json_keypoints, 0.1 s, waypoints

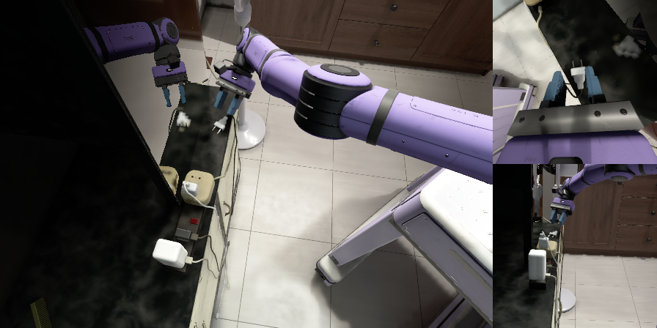R 444 -788 65, 73 30 -61, 38 -92 0, 34. Camera 725 -327 761, -28 -35 -89, -80 60 2
{"arm": {"points": [356.3, -823.9, 137.9, 433.9, -762.7, 64.7, 454.4, -812.6, 64.7]}}

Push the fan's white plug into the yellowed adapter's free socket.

{"arm": {"points": [360.5, -826.7, 107.9, 438.2, -765.5, 34.7, 458.7, -815.5, 34.7]}}
